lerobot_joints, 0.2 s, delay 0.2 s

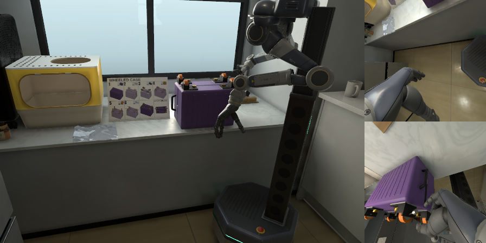R joints 93 60 -100 61 125 -94 85, 366 -357 969, 36 93 12, -29 23 -93, 30, tips 15 16 125, 15 78 126, 7 44 74, -10 40 66, -22 39 59. L joints -13 -57 17 129 0 -63 -1, 127 305 869, -44 26 -86, -90 -4 44, 96, tips 15 12 123, 21 -106 124, 4 -106 125, -13 -107 122, -28 -104 102. Torso joints 692. Base. Camera -195 1326 1392, 45 -79 -41, -86 -51 3
{"right_j1.pos": 92.8, "right_j2.pos": 59.6, "right_j3.pos": -100.5, "right_j4.pos": 60.7, "right_j5.pos": 124.7, "right_j6.pos": -93.5, "right_j7.pos": 85.4, "right_grip.pos": 31, "right_thumb_x.pos": 14.8, "right_thumb_y.pos": 16.2, "right_thumb_z.pos": 124.9, "right_index_x.pos": 14.9, "right_index_y.pos": 78.0, "right_index_z.pos": 126.1, "right_middle_x.pos": 6.6, "right_middle_y.pos": 43.7, "right_middle_z.pos": 74.4, "right_ring_x.pos": -9.9, "right_ring_y.pos": 40.1, "right_ring_z.pos": 66.0, "right_little_x.pos": -21.7, "right_little_y.pos": 39.0, "right_little_z.pos": 59.2, "left_j1.pos": -13.0, "left_j2.pos": -57.2, "left_j3.pos": 17.2, "left_j4.pos": 129.2, "left_j5.pos": 0.2, "left_j6.pos": -63.1, "left_j7.pos": -1.3, "left_grip.pos": 100, "left_thumb_x.pos": 15.1, "left_thumb_y.pos": 12.1, "left_thumb_z.pos": 123.1, "left_index_x.pos": 21.1, "left_index_y.pos": -105.7, "left_index_z.pos": 124.2, "left_middle_x.pos": 4.0, "left_middle_y.pos": -106.2, "left_middle_z.pos": 125.3, "left_ring_x.pos": -12.5, "left_ring_y.pos": -106.9, "left_ring_z.pos": 121.6, "left_little_x.pos": -28.1, "left_little_y.pos": -104.4, "left_little_z.pos": 102.2, "t1.pos": 692.4, "forward.pos": 0.0, "left.pos": 0.0, "turn_left.pos": 0.0}

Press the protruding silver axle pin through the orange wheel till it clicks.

{"right_j1.pos": 94.1, "right_j2.pos": 62.2, "right_j3.pos": -100.6, "right_j4.pos": 64.5, "right_j5.pos": 126.8, "right_j6.pos": -93.5, "right_j7.pos": 88.0, "right_grip.pos": 58, "right_thumb_x.pos": 14.8, "right_thumb_y.pos": -1.5, "right_thumb_z.pos": 123.9, "right_index_x.pos": 15.0, "right_index_y.pos": 94.7, "right_index_z.pos": 125.0, "right_middle_x.pos": 6.6, "right_middle_y.pos": 43.7, "right_middle_z.pos": 74.5, "right_ring_x.pos": -10.0, "right_ring_y.pos": 40.1, "right_ring_z.pos": 66.2, "right_little_x.pos": -21.4, "right_little_y.pos": 38.8, "right_little_z.pos": 58.8, "left_j1.pos": -13.0, "left_j2.pos": -57.2, "left_j3.pos": 17.2, "left_j4.pos": 129.3, "left_j5.pos": 0.2, "left_j6.pos": -63.1, "left_j7.pos": -1.3, "left_grip.pos": 100, "left_thumb_x.pos": 15.1, "left_thumb_y.pos": 12.1, "left_thumb_z.pos": 123.1, "left_index_x.pos": 21.1, "left_index_y.pos": -105.7, "left_index_z.pos": 124.2, "left_middle_x.pos": 4.0, "left_middle_y.pos": -106.2, "left_middle_z.pos": 125.3, "left_ring_x.pos": -12.5, "left_ring_y.pos": -106.9, "left_ring_z.pos": 121.6, "left_little_x.pos": -28.1, "left_little_y.pos": -104.4, "left_little_z.pos": 102.2, "t1.pos": 692.3, "forward.pos": 0.0, "left.pos": 0.0, "turn_left.pos": 0.0}
